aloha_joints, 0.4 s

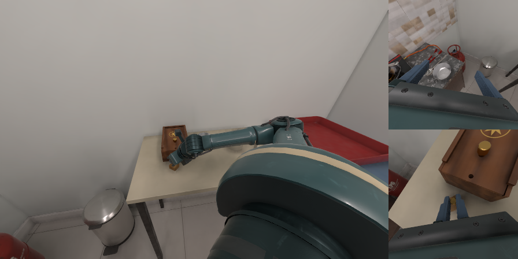R joints 27 81 -46 125 -141 54 59, 458 -360 52, 64 -4 -76, -5 -100 0, 14. L joints 67 130 -22 141 -77 57 15, 316 372 404, 86 11 -50, -11 -92 -38, 110. Torso joints 324. Base. Head -50 31. Camera 87 -69 496, 55 -66 -51, -77 -64 0
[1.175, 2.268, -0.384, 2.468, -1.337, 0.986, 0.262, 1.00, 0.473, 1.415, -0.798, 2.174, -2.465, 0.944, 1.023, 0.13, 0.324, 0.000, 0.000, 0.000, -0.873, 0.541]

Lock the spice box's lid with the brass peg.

[1.176, 2.268, -0.385, 2.468, -1.337, 0.986, 0.262, 1.00, 0.585, 1.436, -0.706, 2.228, -2.308, 1.122, 1.008, 0.00, 0.324, 0.000, 0.000, 0.000, -0.873, 0.541]
